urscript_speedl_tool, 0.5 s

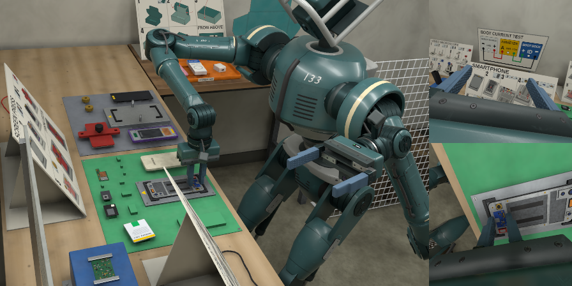R 28 839 1181, 0 100 0, -93 0 -37, 23. L 234 506 756, -83 11 -55, -53 13 83, 110. Base. Camera 862, 5 51 86, 100 -10 0

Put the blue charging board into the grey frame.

speedl(in_tool([0.000, 0.000, -0.009, 0.00, 0.00, 0.00]), a=5) # right
rq_move(197) # right
speedl(in_tool([0.000, 0.000, 0.000, 0.00, 0.00, 0.00]), a=5) # left
rq_move(0) # left
set_base([0.000, 0.000, 0.000])
